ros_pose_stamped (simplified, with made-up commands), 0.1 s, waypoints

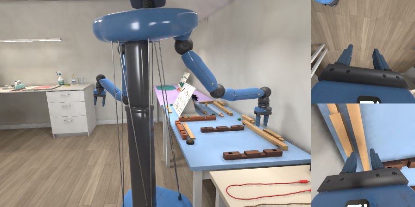R 347 -682 898, 0 0 -100, -51 86 0, 41. L 119 548 995, 2 22 -98, -44 88 18, 60. Base. Camera -1126 -629 1371, 87 44 -23, 45 -89 -3
right_pose: {position: {x: 0.3468, y: -0.6823, z: 0.8981}, orientation: {x: -0.262, y: 0.965, z: 0.001, w: 0.001}}
right_gripper: {position: 0.0414}
left_pose: {position: {x: 0.1191, y: 0.5480, z: 0.9952}, orientation: {x: -0.221, y: 0.969, z: 0.103, w: 0.036}}
left_gripper: {position: 0.0600}
base: {forward: 0.0000, left: 0.0000, turn_left: 0.000}

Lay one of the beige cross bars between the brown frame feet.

right_pose: {position: {x: 0.3469, y: -0.6818, z: 0.8401}, orientation: {x: -0.260, y: 0.966, z: 0.001, w: 0.001}}
left_pose: {position: {x: 0.1189, y: 0.5482, z: 0.9955}, orientation: {x: -0.221, y: 0.969, z: 0.103, w: 0.036}}
